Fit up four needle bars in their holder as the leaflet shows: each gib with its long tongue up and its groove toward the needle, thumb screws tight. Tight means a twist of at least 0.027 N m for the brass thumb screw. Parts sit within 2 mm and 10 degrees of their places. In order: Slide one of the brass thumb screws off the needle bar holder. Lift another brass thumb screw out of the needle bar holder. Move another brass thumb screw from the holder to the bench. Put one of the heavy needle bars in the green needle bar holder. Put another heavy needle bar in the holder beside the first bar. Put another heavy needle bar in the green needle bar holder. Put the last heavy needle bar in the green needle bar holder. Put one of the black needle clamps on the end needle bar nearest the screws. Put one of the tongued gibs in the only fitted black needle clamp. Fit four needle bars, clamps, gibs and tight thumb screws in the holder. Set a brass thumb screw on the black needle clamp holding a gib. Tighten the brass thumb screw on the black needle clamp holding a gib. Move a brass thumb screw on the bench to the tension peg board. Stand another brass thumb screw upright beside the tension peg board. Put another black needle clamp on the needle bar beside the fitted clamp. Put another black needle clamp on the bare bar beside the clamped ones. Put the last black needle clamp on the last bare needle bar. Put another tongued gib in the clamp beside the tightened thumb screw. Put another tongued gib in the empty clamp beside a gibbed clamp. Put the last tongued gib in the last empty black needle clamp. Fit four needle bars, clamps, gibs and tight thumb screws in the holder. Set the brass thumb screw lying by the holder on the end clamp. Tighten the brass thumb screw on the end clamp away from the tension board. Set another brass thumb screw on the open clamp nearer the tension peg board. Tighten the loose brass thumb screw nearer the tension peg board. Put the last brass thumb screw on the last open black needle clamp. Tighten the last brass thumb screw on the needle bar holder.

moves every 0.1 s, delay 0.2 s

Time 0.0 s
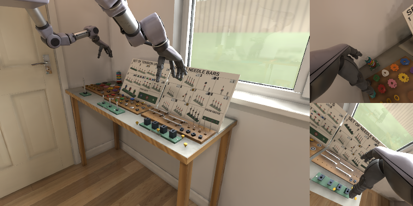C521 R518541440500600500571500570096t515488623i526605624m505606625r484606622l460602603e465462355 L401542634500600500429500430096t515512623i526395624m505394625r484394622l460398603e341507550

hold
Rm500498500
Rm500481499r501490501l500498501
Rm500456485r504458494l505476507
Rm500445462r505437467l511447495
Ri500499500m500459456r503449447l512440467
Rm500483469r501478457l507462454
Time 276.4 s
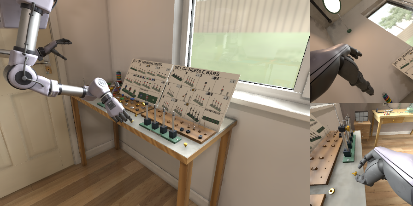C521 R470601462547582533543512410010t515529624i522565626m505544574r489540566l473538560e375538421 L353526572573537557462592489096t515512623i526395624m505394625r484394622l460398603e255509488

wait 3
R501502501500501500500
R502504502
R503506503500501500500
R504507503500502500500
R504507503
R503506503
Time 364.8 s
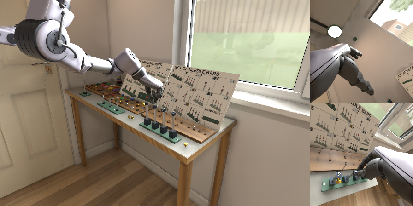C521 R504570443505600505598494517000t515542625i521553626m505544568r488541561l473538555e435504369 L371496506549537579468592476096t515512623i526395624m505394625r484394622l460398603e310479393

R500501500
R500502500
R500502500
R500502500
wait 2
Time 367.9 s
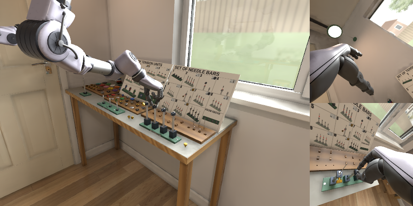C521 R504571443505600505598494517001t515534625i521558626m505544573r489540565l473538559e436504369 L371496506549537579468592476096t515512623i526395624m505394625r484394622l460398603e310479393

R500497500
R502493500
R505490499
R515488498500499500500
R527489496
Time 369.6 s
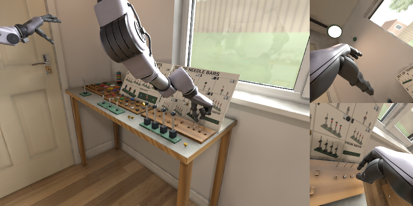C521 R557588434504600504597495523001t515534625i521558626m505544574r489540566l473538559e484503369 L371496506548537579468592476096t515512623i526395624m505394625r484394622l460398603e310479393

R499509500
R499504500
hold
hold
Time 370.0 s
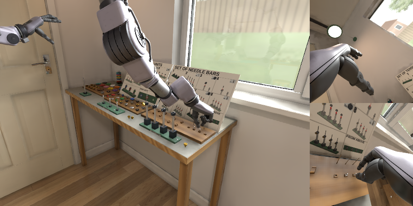C521 R558595434505600504597495523001t515534625i521558626m505544574r489540566l473538559e484505375 L371496506548537579468592476096t515512623i526395624m505394625r484394622l460398603e310479393

hold
R500502500
R500504500
R499506501
R499508500499500501500
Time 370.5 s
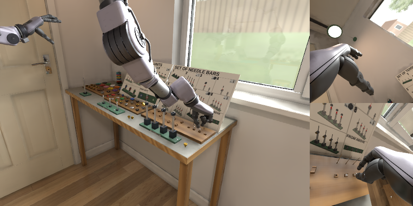C521 R558595434505600504597494523001t515534625i521558626m505544574r489540566l473538559e484506376 L371496506549537579468592476096t515512623i526395624m505394625r484394622l460398603e310479393

R499508500
R500506500
R501503500
R501502500
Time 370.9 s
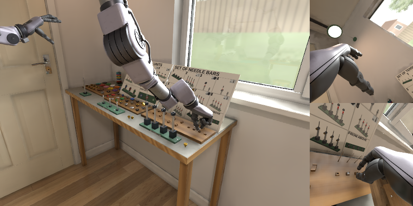C521 R557598434504600504597496524001t515534625i521558626m505544574r489540566l473538559e484506378 L371496506548537579468592476096t515512623i526395624m505394625r484394622l460398603e310479393

R500501500
hold
hold
hold
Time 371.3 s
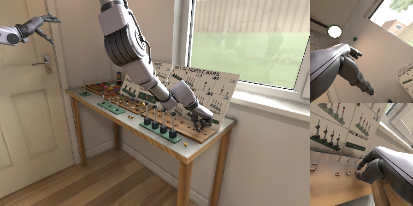C521 R557599434504600504597495524001t515534625i521558626m505544574r489540566l473538559e484507379 L371496506548537579468592476096t515512623i526395624m505394625r484394622l460398603e310479393

hold
R501501499
hold
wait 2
Rt500505500i499495500
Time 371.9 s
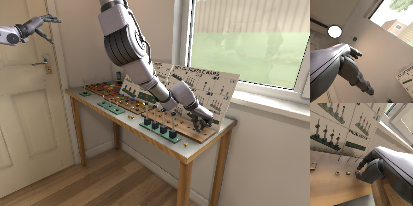C521 R558600434504600504597496524001t515534625i521558626m505544574r489540566l473538559e484507380 L371496506549537579468592476096t515512623i526395624m505394625r484394622l460398603e310479393

Rt500506500i499494500
Rt500506500i499493500
Rt500503499
Rt501506498i500493497m500500499r500500499l500500499
Rm500500497r500500497l500500498
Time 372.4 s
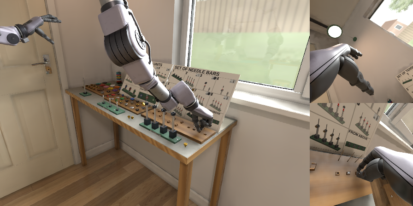C521 R558600434504600504597496524000t515539625i521554626m505544574r489540566l473538559e484507380 L371496506549537579468592476096t515512623i526395624m505394625r484394622l460398603e310479393

Rt502507498l500500497
Rt502507498m500500497r500500497
Rm500500497l500501498
R499499500
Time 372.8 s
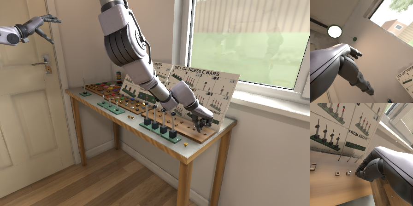C521 R558599434504600504597495524000t514539625i521550625m505544571r489540563l473538557e484507380 L371496507549537579468592476096t515512623i526395624m505394625r484394622l460398603e310479393

R499498500
R499496499
R500493499
R502490498499499500500
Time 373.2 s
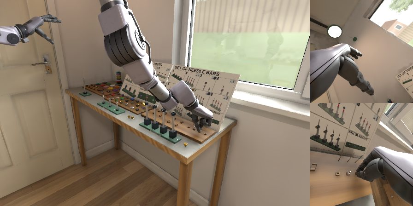C521 R557599434504600504597495524000t514539625i521550625m505544569r489540562l473539555e484507379 L371496507549537579468592476096t515512623i526395624m505394625r484394622l460398603e310479393

R505487495496497499500
R510485487490494499500
R514484478483489500500
R518483472477485501500
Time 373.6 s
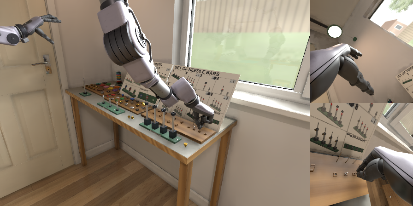C521 R558595433504600501597496525000t514539625i521549625m505544569r489540562l473539555e485505376 L371496507549537579468592476096t515512623i526395624m505394625r484394622l460398603e310479393

R518483466472481503500
R515484466470478505500
R510485468471476508500
R504486472472475512500
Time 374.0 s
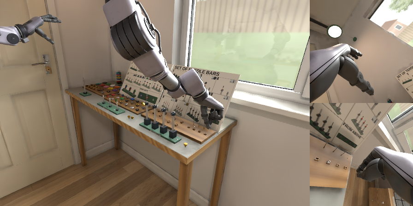C521 R565588420505596472589508544000t514539625i521549625m505544569r489540562l473539555e491500370 L371496506549537579468592476096t515512623i526395624m505394625r484394622l460398603e310479393

R499486477474474515500
R494487482477473517500
R490488486479472519500
R487488490482471521500
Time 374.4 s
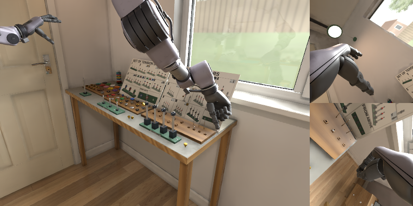C521 R567582407508579439565542563000t514539625i521549625m505544569r489540562l473539555e499495368 L371496506549537579468592476096t515512623i526395624m505394625r484394622l460398603e310479393

R485489496486471522500
R482490499488470523500
R480491503491470524500
R479491506494470524500
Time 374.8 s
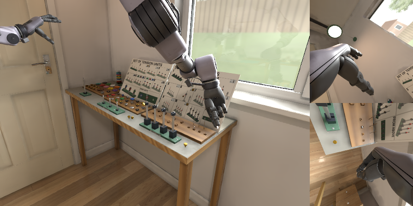C521 R562576402516565425521572567000t514539625i521549625m505544569r489540562l473539555e503492367 L371496506549537579468592476096t515512623i526395624m505394625r484394622l460398603e310479393

R477491509496469525500
R475493512499470524500
R474493515501470525500
R473493516503469525500
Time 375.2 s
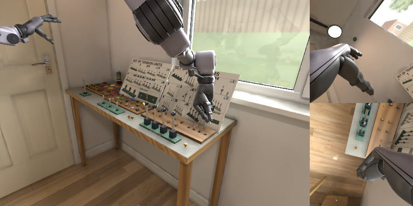C521 R553572404527565429466575556000t514539625i521549625m505544569r489540562l473539555e505491368 L371496506549537579468592476096t515512623i526395624m505394625r484394622l460398603e310479393

R471493519506469525500
R470494519508471524500
R470493521510471524500
R469493523511471524500
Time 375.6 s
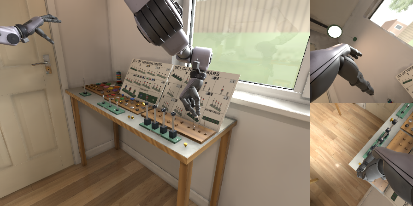C521 R542570411531579446422553533000t514539625i521549625m505544569r489540562l473539555e506492370 L371496507548537579468592476096t515512623i526395624m505394625r484394622l460398603e310479393

R467493525512472524500
R466495526513475523500
R466497527514478521500
R469500524513483517500
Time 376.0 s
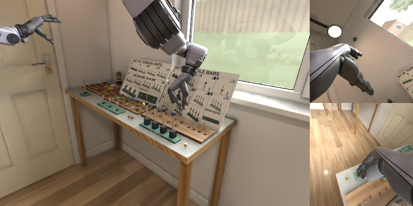C521 R529567422519594471402520501000t514539625i521549625m505544569r489540562l473539555e505494374 L371496506548537579468592476096t515512623i526395624m505394625r484394622l460398603e310479393

R474503521510488513500
R483505514506493509500
R491506508503497505500
R497504503
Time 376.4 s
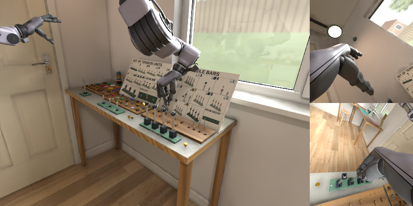C521 R516567433500600492403498476000t514539625i521549625m505544569r489540562l473539555e500499379 L371496506548537579468592476096t515512623i526395624m505394625r484394622l460398603e310479393

R499502501
hold
hold
R500501499502505498500
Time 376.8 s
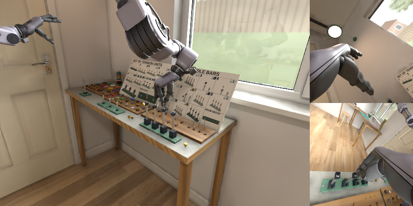C521 R513569435495600495404494474000t514539625i521549625m505544569r489540562l473539555e498501382 L371496506548537579468592476096t515512623i526395624m505394625r484394622l460398603e310479393

R500502498503509497500
R500503498503507498500
R500503500
R500502500500501500500
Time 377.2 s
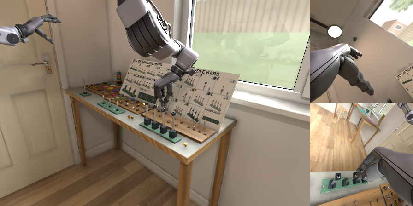C521 R513569434498600498402498481000t514539625i521549625m505544569r489540562l473539555e499500379 L371497506549537579468592476096t515512623i526395624m505394625r484394622l460398603e310479393

hold
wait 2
R499501500
R499502501
R499502501
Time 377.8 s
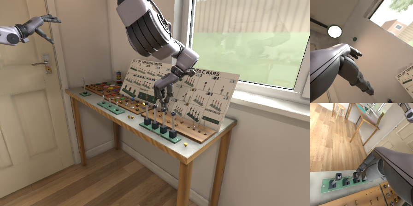C521 R513570435498600498402498482000t514539625i521549625m505544569r489540562l473539555e499499378 L371496506549537579468592476096t515512623i526395624m505394625r484394622l460398603e310479393

R500502500
hold
hold
hold
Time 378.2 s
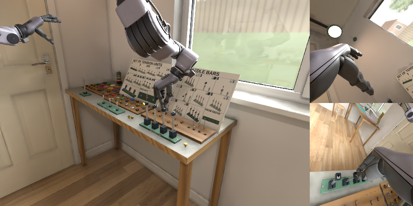C521 R513571435498600498402498482000t514539625i521549625m505544569r489540562l473539555e499500378 L371496506548537579468592476096t515512623i526395624m505394625r484394622l460398603e310479393

hold
R500501500
hold
R500502500
hold
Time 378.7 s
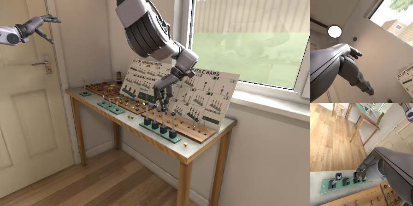C521 R513571435498600498402498482000t514539625i521549625m505544569r489540562l473539555e499500378 L371496506549537579468592476096t515512623i526395624m505394625r484394622l460398603e310479393

hold
hold
Rt502504499i500499500
Rt500501500i500501500
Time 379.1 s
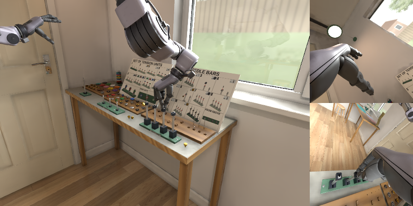C521 R513572435498600498402498482000t514539625i521549625m505544569r489540562l473539555e498500378 L371496506549537579468592476096t515512623i526395624m505394625r484394622l460398603e310479393

Rt500499500
Rt500499500
Rt500499500i500502501
hold
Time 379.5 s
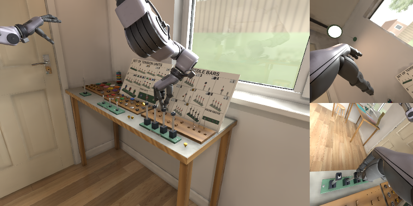C521 R513572435498600498402498482000t513537625i521549625m505544569r489540562l473539555e498500378 L371496506549537579468592476096t515512623i526395624m505394625r484394622l460398603e310479393

Rt501496500i501508502
Rt502493499i502515501m500500503r500500502l500499502
Rt502493498i501513501m500500504r500500503l500499503
Rt502495499i501505499m500500504r500500504l500499503
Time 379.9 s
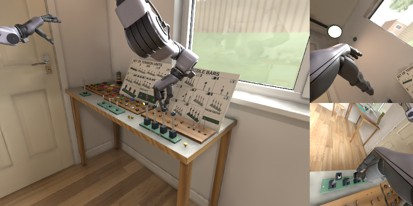C521 R513572435498600498402498482000t514535625i521552626m505544569r489540562l473539555e498500378 L371496506549537579468592476096t515512623i526395624m505394625r484394622l460398603e310479393

Rt501500500i500498499m500500503l500500502
Rt500503501
Rt500504501l500500501
Rt499504500
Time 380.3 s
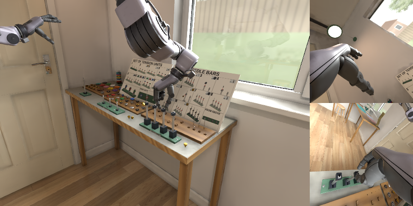C521 R513572435498600498402498482007t516530624i522560626m505543573r489540566l473538559e498500378 L371496506549537579468592476096t515512623i526395624m505394625r484394622l460398603e310479393

hold
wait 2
R500497500
R500494500500501500500
R501492500500502500500
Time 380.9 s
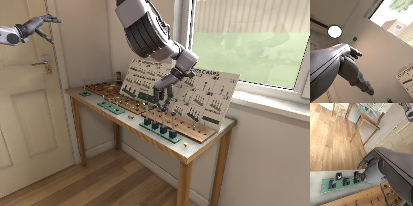C521 R513572435498600498402498482002t515534624i521559626m505543574r489540566l473538559e498500378 L371496506549537579468592476096t515512623i526395624m505394625r484394622l460398603e310479393

R501491500500507500500
R502492500500513500500
R504494500500521500500
R505496501500528500500
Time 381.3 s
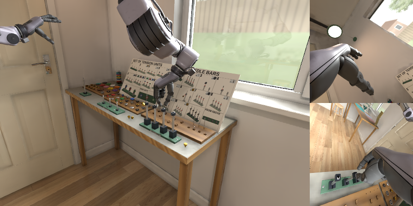C521 R513569435498600498401498487002t515534624i521559626m505543574r489540566l473538559e501498376 L371496507549537579468592476096t515512623i526395624m505394625r484394622l460398603e310479393

R508498501501533500500
R510500501501535499500
R513501501500536499500
R514502502501536500500
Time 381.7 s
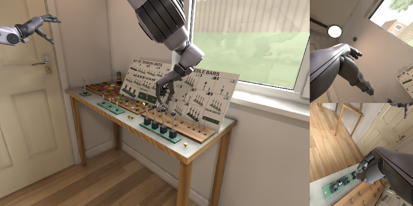C521 R515567435498600499403499523002t515534624i521559626m505543574r489540566l473538559e508488367 L371496506549537579468592476096t515512623i526395624m505394625r484394622l460398603e309479393

R517502503501535500500
R519503502501535499500
R520504503501536499500
R520505502500536499500
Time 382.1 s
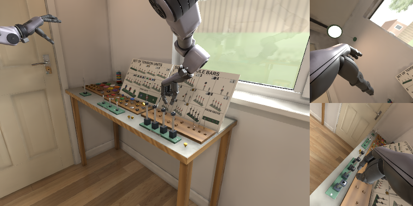C521 R521567436498600499427500568002t515534624i521559626m505543574r489540566l473538559e513477359 L371496506549537579468592476096t515512623i526395624m505394625r484394622l460398603e309479393

R521505503500536499500
R521506503501535499500
R522507502501536499500
R522509503500536498500
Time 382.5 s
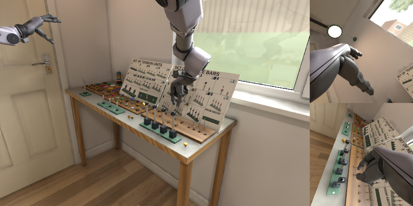C521 R530569437499600499470501595002t515534624i521559626m505543574r489540566l473538559e513474354 L371496506549537579468592476096t515512623i526395624m505394625r484394622l460398603e310479393

R521510503500536498500
R520511504501535498500
R520513502501536498500
R518515502501537498500
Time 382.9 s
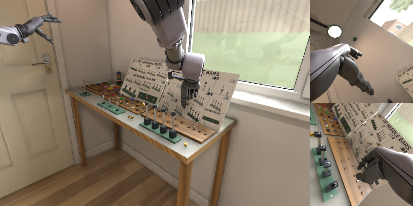C521 R539572438499600500520501598002t515534624i521559626m505543574r489540566l473538559e502482353 L371496506548537579468592476096t515512623i526395624m505394625r484394622l460398603e310479393

R516517502502536498500
R515518503502536498500
R513522502502536498500
R511525502502533498500
